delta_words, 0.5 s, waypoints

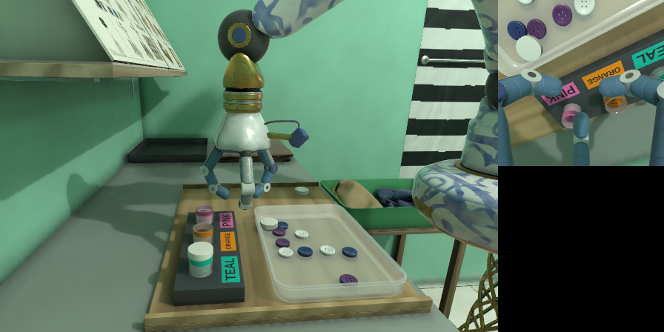R -9 200 472, 0 100 0, -78 0 -63, 41, tips 0 -29 133, 24 14 133, -24 14 133. Base. Camera 1092, 1 28 96, 100 -2 0

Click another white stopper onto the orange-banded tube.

R right 57 down 13 away 27 cw 23 open 1t500500499i501500500m500501500 B500500500
